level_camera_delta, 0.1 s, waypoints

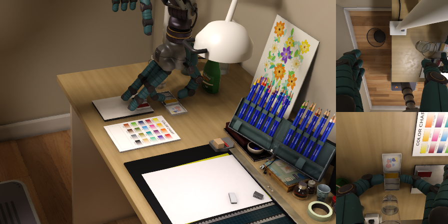R 85 1007 1705, -3 100 0, -90 -2 -42, 48, tips 0 -40 208, 37 164 207, 0 37 211, -37 160 211. L -63 825 1998, 0 100 0, 43 0 -90, 202, tips 0 120 232, 37 -117 234, 0 -117 234, -37 -117 234. Camera 1030, 4 53 85, 100 -7 0

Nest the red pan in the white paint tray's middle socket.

R490480500500500500501t500500500i500499501m500499500r500505495 L501500499500500500500
